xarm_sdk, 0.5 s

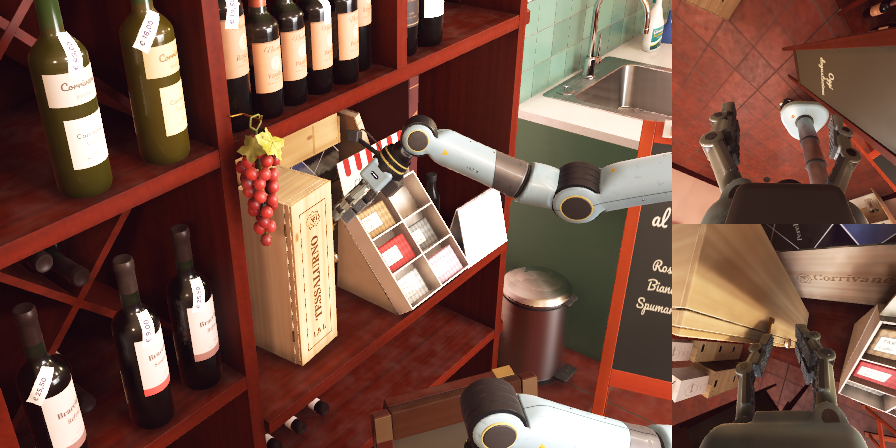R 757 -476 285, 69 -4 -72, -42 -84 -35, 31. L 614 241 180, 0 0 -100, 0 -100 0, 104. Camera 814 936 1089, -3 -86 -51, -100 6 -4
right.set_servo_cartesian([756.6, -476.5, 284.7, -154.3, -36.5, -42.2])
right.set_gripper_position(252)
left.set_servo_cartesian([614.4, 241.2, 180.4, -180.0, 0.1, 0.0])
left.set_gripper_position(850)

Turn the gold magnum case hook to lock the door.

right.set_servo_cartesian([700.3, -452.4, 325.4, -160.1, -36.4, -36.1])
right.set_gripper_position(763)
left.set_servo_cartesian([614.2, 241.0, 180.8, -180.0, 0.0, 0.0])
